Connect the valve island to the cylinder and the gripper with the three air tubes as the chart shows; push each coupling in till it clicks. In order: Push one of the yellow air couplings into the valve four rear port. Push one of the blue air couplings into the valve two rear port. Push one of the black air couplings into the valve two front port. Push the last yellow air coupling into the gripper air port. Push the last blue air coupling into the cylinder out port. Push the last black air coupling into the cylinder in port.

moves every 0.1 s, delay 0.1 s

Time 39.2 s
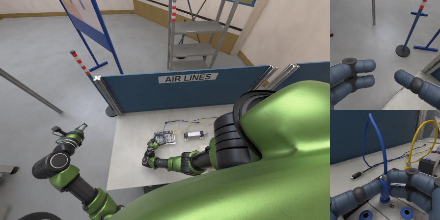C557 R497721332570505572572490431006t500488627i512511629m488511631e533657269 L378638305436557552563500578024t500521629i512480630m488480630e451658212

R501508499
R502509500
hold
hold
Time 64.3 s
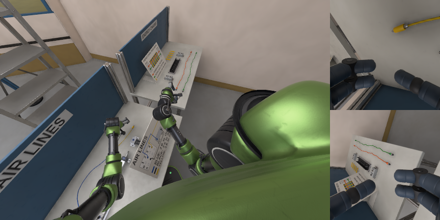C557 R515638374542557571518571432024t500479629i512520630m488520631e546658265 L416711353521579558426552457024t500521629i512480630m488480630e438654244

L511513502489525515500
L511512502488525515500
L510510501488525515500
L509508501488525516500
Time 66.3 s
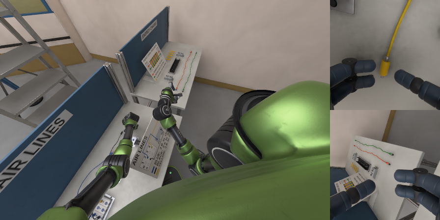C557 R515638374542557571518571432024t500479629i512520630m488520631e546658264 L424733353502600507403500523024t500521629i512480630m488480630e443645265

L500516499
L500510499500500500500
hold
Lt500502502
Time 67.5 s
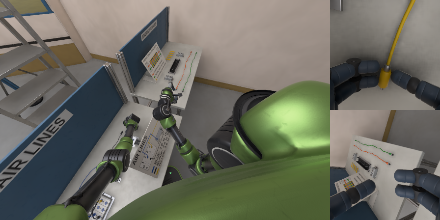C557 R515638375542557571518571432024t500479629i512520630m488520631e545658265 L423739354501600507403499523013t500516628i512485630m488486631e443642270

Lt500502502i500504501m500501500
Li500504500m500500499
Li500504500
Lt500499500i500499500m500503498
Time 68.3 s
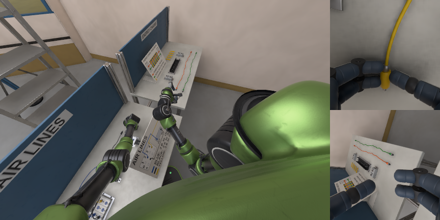C557 R515638374542557571518571432024t500479629i512520630m488520631e545658265 L424739354501600507403499523007t500513627i512490629m488489630e443642270

L499481500500499500500t500494498
L498467502
L499460500
L500460495500496496500
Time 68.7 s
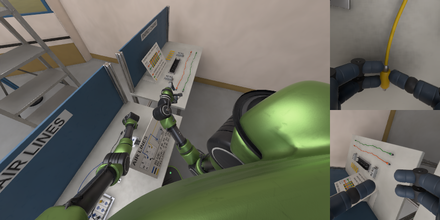C557 R516638374542557571518571432024t500479629i512520630m488520631e546658264 L424732354501600507402499522007t500513627i512490629m488489631e443644266

L501464491500492492500
L501475489500487487500
L501486488501483483500
L502494489501481480500
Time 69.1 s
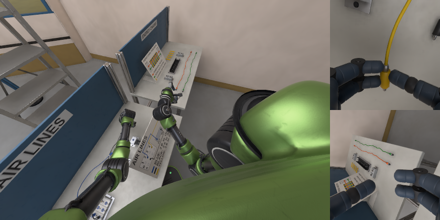C557 R515638374542557571518571432024t500479629i512520630m488520631e545658265 L424720352511599508401510511007t500513627i512490629m488489631e442648261

L502497490500480480500
L502497491500480480500
L502497492500479480500
L502496493499479480500
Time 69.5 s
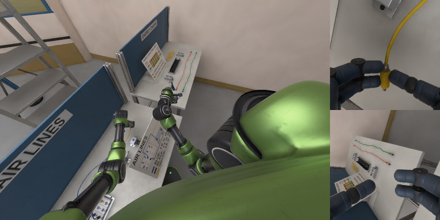C557 R516638374542557571518571432024t500479629i512520630m488520631e546658264 L425719349532594515407534487007t500513627i512490629m488489631e439649258

L503496493499480480500
L503495492499481480500
L504495492499481480500
L504494492498480480500
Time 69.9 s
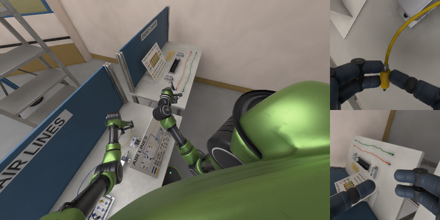C557 R516638374542557571518571432024t500479629i512520630m488520631e546658264 L427718347549584525424555465007t500513627i512490629m488489631e435649257

L504495491498480479500
L504495490498481479500
L504495490498481479500
L504494490497481479500
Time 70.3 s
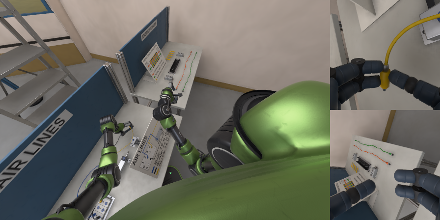C557 R516638374542557571518571432024t500479629i512520630m488520631e546658264 L429716344561570537451570448007t500513627i512490629m488489631e432650253

L504495490497481479500
L505495489496482479500
L505495489496482479500
L505495488496483479500
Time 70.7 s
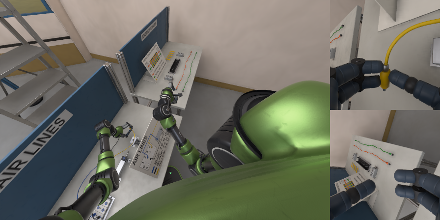C557 R516638374542557571518571432024t500479629i512520630m488520631e546658265 L430713341567555550484576437007t500513627i512490629m488489631e431652248

L506495487496483478500
L505494488495483478500
L505495487494483477500
L505494487494484477500
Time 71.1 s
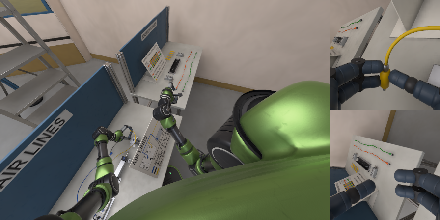C557 R516638374542557571518571432024t500479629i512520630m488520631e546658265 L432711338568540562519572433007t500513627i512490629m488489631e432654243

L505495487494484477500
L505494487494485477500
L505495486494485477500
L505494486494486477500
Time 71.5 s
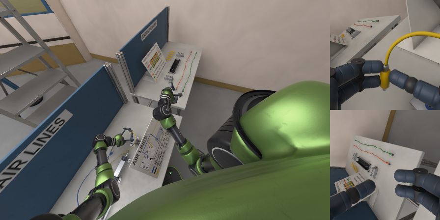C557 R516638374542557571518571432024t500479629i512520630m488520631e546658265 L434710334565528571547559434007t500513627i512490629m488489631e433655237

L504495486494486476500
L503495486494487476500
L502496485494487476500
L501501485494488476500
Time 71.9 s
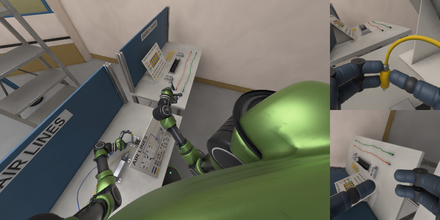C557 R515638374542557571518571432024t500479629i512520630m488520631e546658265 L435707329556514581575533442007t500513627i512490629m488489631e436657231

L500507486495489478500
L499515490496492484500
L500520494498495490500
L500516497
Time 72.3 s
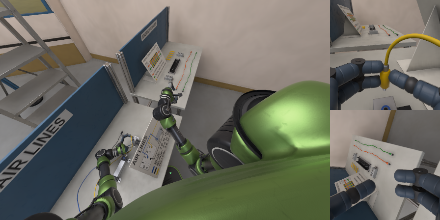C557 R515638374542557571518571432024t500479629i512520630m488520631e546658265 L434710325548507587587509451007t500513627i512490629m488489631e437657228

hold
hold
hold
hold
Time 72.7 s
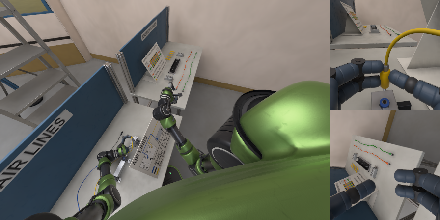C557 R515638374542557571518571432024t500479629i512520630m488520631e546658265 L434713325547506588588507452007t500513627i512490629m488489631e435657230

L500504498499503500500
L499508498499505499500
L499511499499505498500
L499510499499503499500
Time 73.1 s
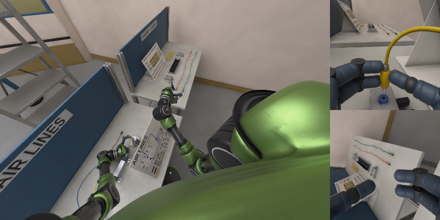C557 R515638374542557571518571432024t500479629i512520630m488520631e545658265 L434715324551506586586506449007t500513627i512490629m488489631e433656233

L500507499
hold
hold
hold
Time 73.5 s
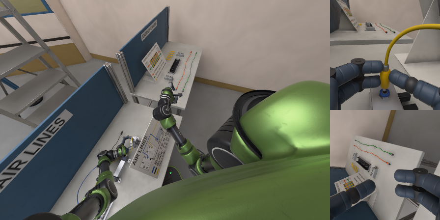C557 R516638374542557571518571432024t500479629i512520630m488520631e546658265 L434718324552506585585505447007t500513627i512490629m488489631e430655236

hold
hold
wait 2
L500499500
hold
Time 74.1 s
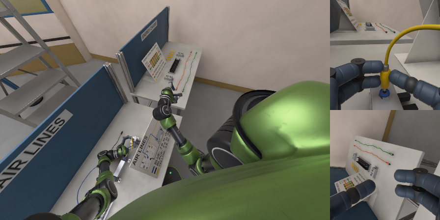C557 R515638374542557571518571432024t500479629i512520630m488520631e546658265 L434718324552506585585505447007t500513627i512490629m488489631e430655236

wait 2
L501500499t500492496i500507497m500508496
L502502499t500488492i500510495m500512494
L502503498t500487492
L501504498i500510495
L501505499m500513493
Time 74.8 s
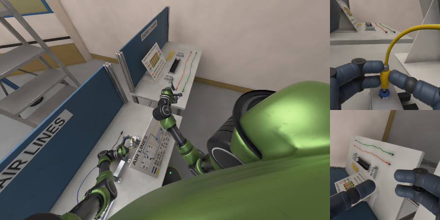C557 R515638374542557571518571432024t500479629i512520630m488520631e546658265 L434719324552506585585505447006t500512627i512490629m488489631e430655237

L500506499
L500507498
L500508498
L501510498
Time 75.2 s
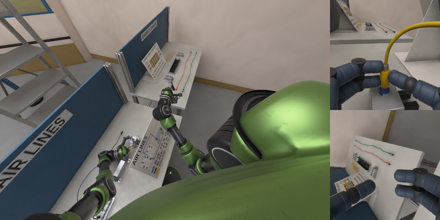C557 R515638374542557571518571432024t500479629i512520630m488520631e545658265 L434720324552506585585505447006t500512627i512490629m488489631e428654239

L501511499
hold
hold
L501506498
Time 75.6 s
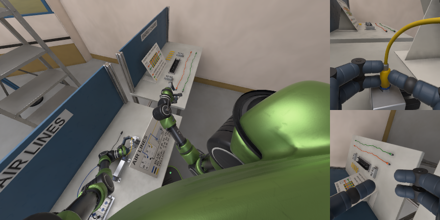C557 R515638375542557571518571432024t500479629i512520630m488520631e545658265 L434722325552506585585505447006t500512627i512490630m488489631e425653243

hold
hold
L501502498
L501499499
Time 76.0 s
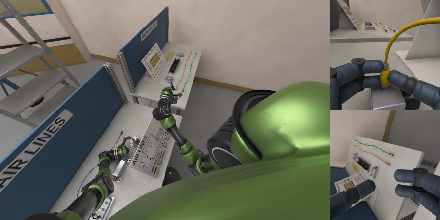C557 R515638375542557571518571432024t500479629i512520630m488520631e545658266 L433722325552506585585506447006t500512627i512490630m488489631e425653243

L501498499
hold
L501501499
L501503498
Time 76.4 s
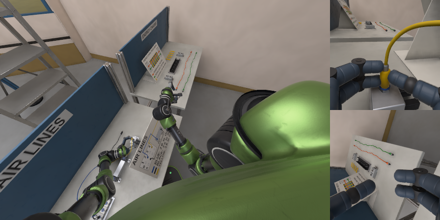C557 R515638374542557571518571432024t500479629i512520630m488520631e546658265 L434721324552507585585505447006t500512627i512490630m488489631e427654240

hold
L501503498
R500500500
hold
hold
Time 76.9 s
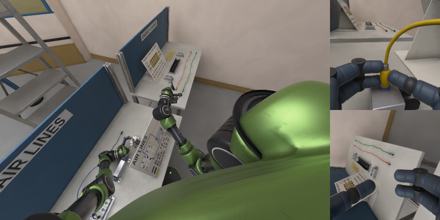C557 R515638375542557571518571432024t500479629i512520630m488520631e545658265 L434721325552506585585505447006t500512627i512490630m488489631e426653241

L501501499i500511494m500513492
L500499498t500492495i500506496m500508494
L495496492t500502500i500497499m500498497
L489492487t500508502i500491500m500492499
L479487490500496499500t500509503i500490501m500491500
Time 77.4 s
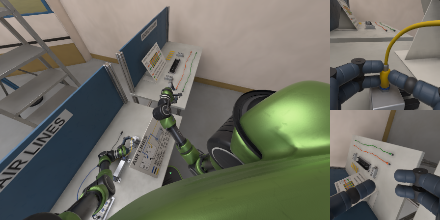C557 R515638375542557571518571432024t500479629i512520630m488520631e545658265 L434721324552507585585505447007t500513627i512489630m488488631e427654240

L471485498500492499500
L467484508501489500500i500496501m500496501
L465483515501487500500t500501500m500499500
L465481519500487500500
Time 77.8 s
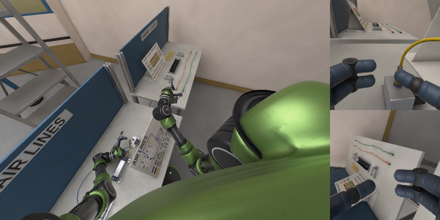C557 R515638374542557571518571432024t500479629i512520630m488520631e546658265 L424716323546506589589504454024t500521630i512480630m488480631e429655235

L467476519500488500500
L472468515500491500500
L478462511501494500500
L485462508
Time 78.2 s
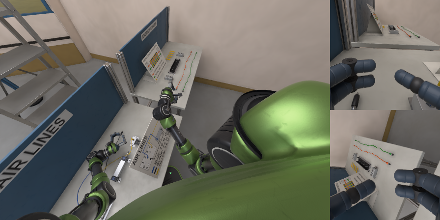C557 R515638374542557571518571432024t500479629i512520630m488520631e546658265 L412708329533507594594505467024t500521629i512480630m488480631e429655233

L490467505
L495479503
hold
hold
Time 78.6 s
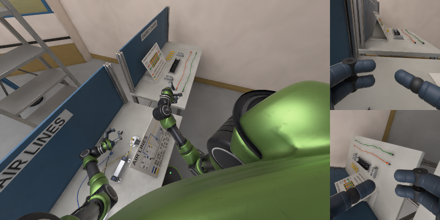C557 R515638374542557571518571432024t500479629i512520630m488520631e546658265 L407697332530506595595505469024t500521629i512480630m488480631e431656231

L501500499500500500500
hold
L501499499
hold
L501499499501500501500
L500500499502501505500
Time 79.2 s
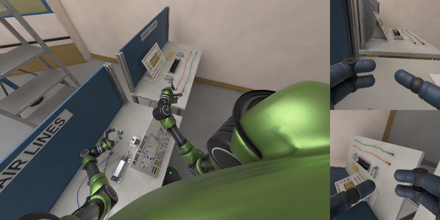C557 R515638374542557571518571432024t500479629i512520630m488520631e546658265 L407696332530506595595505469024t500521629i512480630m488480631e431656231

L500501498504503511500
L500502498506505518500
L500503497508506524500
L500503496509508527500
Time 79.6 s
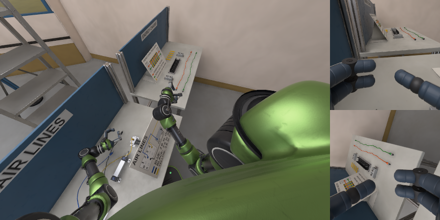C557 R515638374542557571518571432024t500479629i512520630m488520631e546658265 L407697332533506594592521466024t500521629i512480630m488480631e431656231

L500504494509509528500
L500504494508510528500
L500505493508511528500
L500505493508512527500
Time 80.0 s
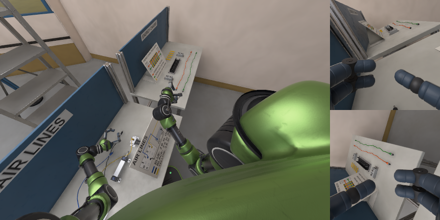C557 R515638374542557571518571432024t500479629i512520630m488520631e546658265 L407699330541509591575554461024t500521629i512480630m488480631e431656231

L500505492508513527500
L500506492508514527500
L499506492507514527500
L498506492507515526500
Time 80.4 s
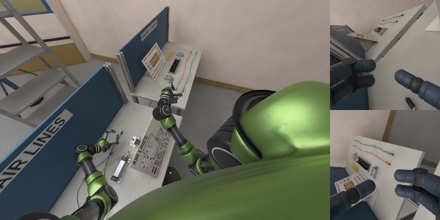C557 R515638374542557571518571432024t500479629i512520630m488520631e546658265 L407701327552515584545579458024t500521629i512480630m488480631e431656231

L497506491506516526500
L497506491506516526500
L496505492505516526500
L496505492505517526500
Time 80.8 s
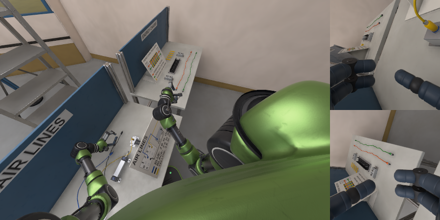C557 R515638374542557571518571432024t500479629i512520630m488520631e546658265 L406704324561527575509591459024t500521629i512480630m488480631e432656231

L495504493505518525500
L495505493505518525500
L495505493504518525500
L496507492504518525500
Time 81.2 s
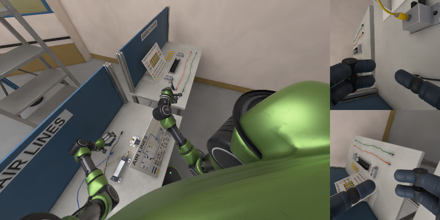C557 R515638374542557571518571432024t500479629i512520630m488520631e546658265 L404706321565543563472590467024t500521629i512480630m488480631e433656231

L496508491503519524500
L497510490503520524500
L497511490502520523500
L497512489502520523500
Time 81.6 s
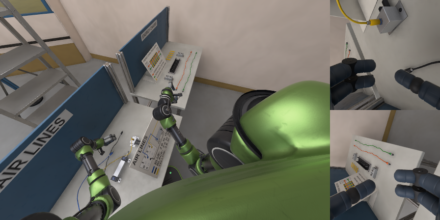C557 R515638374542557571518571432024t500479629i512520630m488520631e546658265 L402710318563560549440578482024t500521629i512480630m488480631e435657229

L497512489502521523500
L497512488501521523500
L497513487500521523500
L496512487500522522500
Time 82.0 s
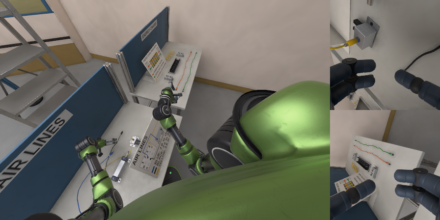C557 R515638374542557571518571432024t500479629i512520630m488520631e546658265 L401715314554577535418557502024t500521629i512480630m488480631e438657227

L496512487500522522500
L496510487499522522500
L496510487498522522500
L496509488498522521500
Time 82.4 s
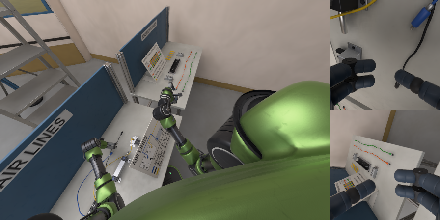C557 R515638374542557571518571432024t500479629i512520630m488520631e546658265 L399720309539590520409533526024t500521629i512480630m488480631e442658223

L495508488498522521500
L494506489498522521500
L494504490498521520500
L494502492498518517500
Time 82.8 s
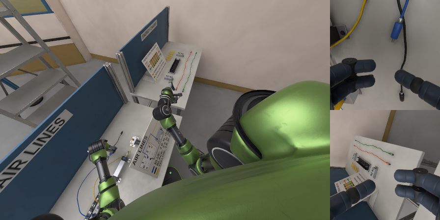C557 R515638374542557571518571432024t500479629i512520630m488520631e546658265 L396723305518598509414511550024t500521629i512480630m488480631e445658218

L496501493498513513500
L498500496499508508500
hold
L500500499
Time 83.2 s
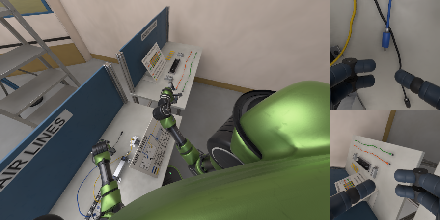C557 R515638375542557571518571432024t500479629i512520630m488520631e545658265 L394723303505600505422500563024t500521629i512480630m488480631e447658214

hold
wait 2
L502511499
L504523498500501500500
L504531498
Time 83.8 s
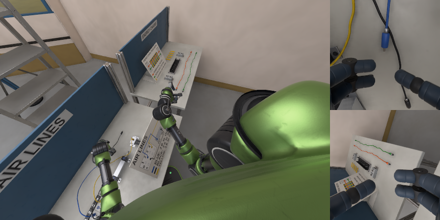C557 R515638375542557571518571432024t500479629i512520630m488520631e545658265 L394724303504600506422500563024t500521629i512480630m488480631e447658214

L504531498
L502526499
L501519499
L499511499
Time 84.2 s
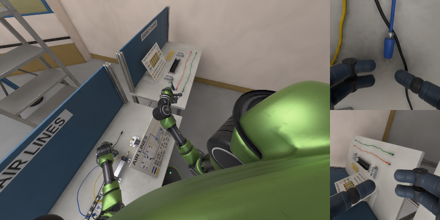C557 R515638375542557571518571432024t500479629i512520630m488520631e546658265 L395735302505600505423500564024t500521629i512480630m488480631e447658215

L498506497
L494502494
L491500491
L488500490
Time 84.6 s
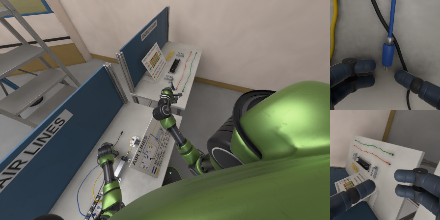C557 R515638374542557571518571432024t500479629i512520630m488520631e545658265 L394738302504600505423500564024t500521629i512480630m488480631e446658215

L487500489
L488500489
L491500488
L494500490t500501501
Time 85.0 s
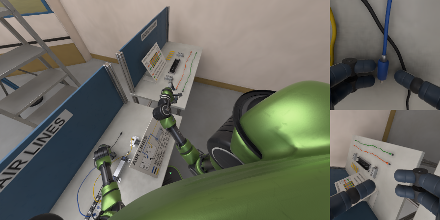C557 R515638375542557571518571432024t500479629i512520630m488520631e545658265 L390738298504600506423500564024t500521629i512480630m488480631e447658215

L497501493
L499504496
L501506497
hold
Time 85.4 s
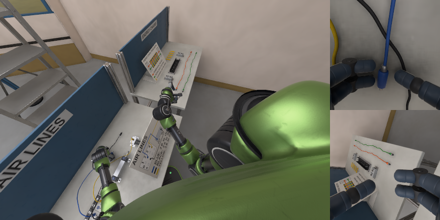C557 R515638375542557571518571432024t500479629i512520630m488520631e545658265 L388738296504600506423500564024t500521629i512480630m488480631e447658214

L502506497
hold
Lt500502502
Lt500502503i500500501
Lt500498502i500503501m500504500
Lt500497501i500504501m500505500
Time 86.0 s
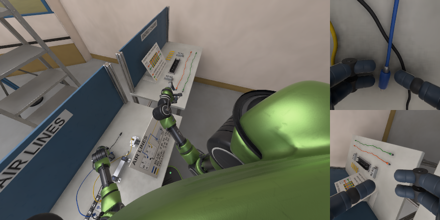C557 R515638375542557571518571432024t500479629i512520630m488520631e545658265 L388738296503600506423499564024t500521628i512480630m488480631e447658214

Lt500496501i500504501
L502506497t500496501i500505500m500505500
Lt500496501i500504500m500505500
Lt500497501i500504501m500505500
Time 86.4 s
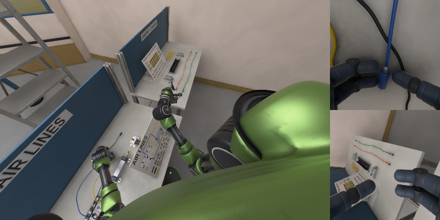C557 R515638375542557571518571432024t500479629i512520630m488520631e545658265 L388738296503600506423499564015t500517628i512484630m488485631e447658214

Lt500499501i500504501m500502500
Lt500502502i500504501m500499500
Li500504501
Lt500500501i500500501m500502499
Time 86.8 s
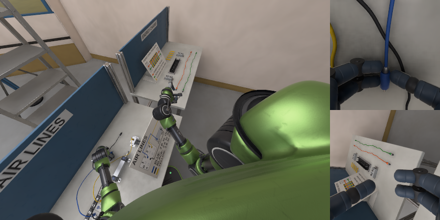C557 R515638375542557571518571432024t500479629i512520630m488520631e545658265 L388739296504600506423499564010t500515628i512489630m488487631e447658215

Lt500496499i500501499m500505498
Lt500493497i500503498m500507497
L502504498t500492496i500504497m500507496
L502494498
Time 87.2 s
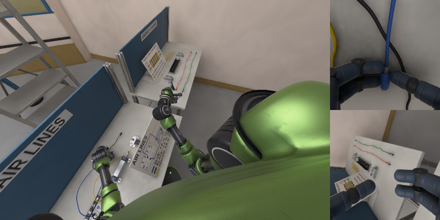C557 R515638375542557571518571432024t500479629i512520630m488520631e545658265 L388739296504600506423499564008t500514627i512490629m488488631e447658215

L502483497500501500500m500507497
L505470492499502503500
L510464482497504507500
L516465468495506514500
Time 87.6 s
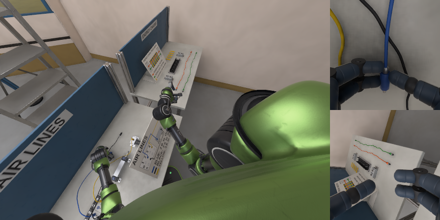C557 R515638374542557571518571432024t500479629i512520630m488520631e546658265 L389734295503600505423499564007t500513627i512490629m488489630e449658212

L520467456494509520500
L520466451493511523500
L518462451493512524500
L516460453493513524500
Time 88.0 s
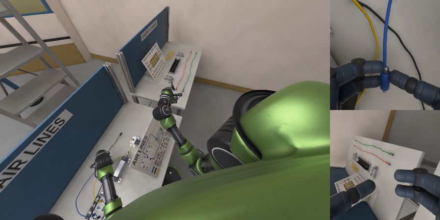C557 R515638374542557571518571432024t500479629i512520630m488520631e545658265 L394722282482598499431489572007t500513627i512490629m488489631e457654195

L516461455492514523500
L515468458490516522500
L514476462489516522500
L512489467487516521500
